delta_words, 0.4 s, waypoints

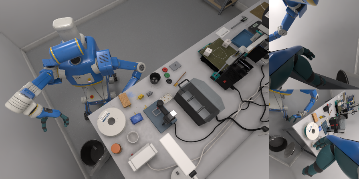R -442 776 132, -10 80 -59, 84 38 38, 80, tips 15 -1 124, 21 94 125, 4 94 125. L -321 1329 352, -40 58 -71, 81 58 1, 80, tips 15 1 124, 21 -94 126, 4 -94 125. Base. Camera 1897, -3 92 40, 100 3 0

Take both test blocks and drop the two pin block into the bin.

R right 1 away 1 tipaway 0 open 1t500500501i500500500m500500500 L right 1 close 1t500500499i500500501m500500500 B464598547
